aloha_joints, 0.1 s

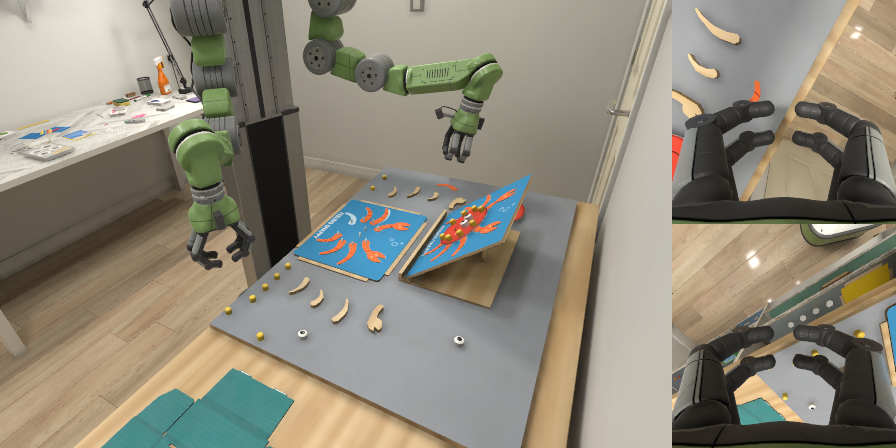R joints 30 -12 48 77 119 149 8, 419 -393 75, 0 0 -100, 16 99 0, 19, tips 18 -17 130, 18 17 130, -18 17 131, -18 -18 131. L joints 25 -14 77 36 126 147 53, 429 335 78, -18 -17 -97, -72 69 1, 19, tips 18 18 131, 18 -18 131, -18 -18 130, -18 17 130. Torso joints 752. Base. Camera 1124 -624 580, -68 51 -53, 63 78 -6
[0.433, -0.247, 1.343, 0.632, 2.191, 2.573, 0.927, 0.15, 0.018, 0.018, 0.131, 0.018, -0.018, 0.131, -0.018, -0.018, 0.130, -0.018, 0.017, 0.130, 0.528, -0.203, 0.839, 1.340, 2.081, 2.601, 0.141, 0.15, 0.018, -0.017, 0.130, 0.018, 0.017, 0.130, -0.018, 0.017, 0.131, -0.018, -0.018, 0.131, 0.752, 0.000, 0.000, 0.000]

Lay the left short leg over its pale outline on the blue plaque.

[0.337, -0.220, 1.318, 0.555, 2.192, 2.567, 0.805, 0.15, 0.018, 0.017, 0.131, 0.018, -0.017, 0.130, -0.018, -0.018, 0.130, -0.018, 0.017, 0.130, 0.529, -0.204, 0.840, 1.341, 2.081, 2.601, 0.140, 0.15, 0.018, -0.017, 0.130, 0.018, 0.017, 0.130, -0.018, 0.018, 0.131, -0.018, -0.018, 0.131, 0.752, 0.000, 0.000, 0.000]
